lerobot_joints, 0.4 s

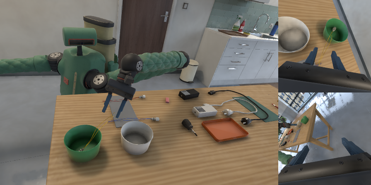R joints 79 40 -31 115 -71 81 28, 625 -101 151, 14 84 -52, 82 -39 -42, 110. L joints 54 134 -30 127 -63 60 37, 422 613 90, 63 8 -77, 36 -91 20, 46. Torso joints 174. Camera 831 936 512, -76 -40 -52, -54 83 14
{"right_j1.pos": 78.7, "right_j2.pos": 40.1, "right_j3.pos": -30.9, "right_j4.pos": 115.0, "right_j5.pos": -70.6, "right_j6.pos": 81.3, "right_j7.pos": 27.8, "right_grip.pos": 100, "left_j1.pos": 53.6, "left_j2.pos": 134.3, "left_j3.pos": -30.3, "left_j4.pos": 127.4, "left_j5.pos": -63.4, "left_j6.pos": 59.5, "left_j7.pos": 37.3, "left_grip.pos": 42, "t1.pos": 174.1}

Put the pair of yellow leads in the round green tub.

{"right_j1.pos": 78.7, "right_j2.pos": 40.1, "right_j3.pos": -30.9, "right_j4.pos": 115.0, "right_j5.pos": -70.6, "right_j6.pos": 81.3, "right_j7.pos": 27.8, "right_grip.pos": 100, "left_j1.pos": 54.1, "left_j2.pos": 134.4, "left_j3.pos": -34.1, "left_j4.pos": 130.2, "left_j5.pos": -66.1, "left_j6.pos": 55.0, "left_j7.pos": 41.5, "left_grip.pos": 42, "t1.pos": 174.2}
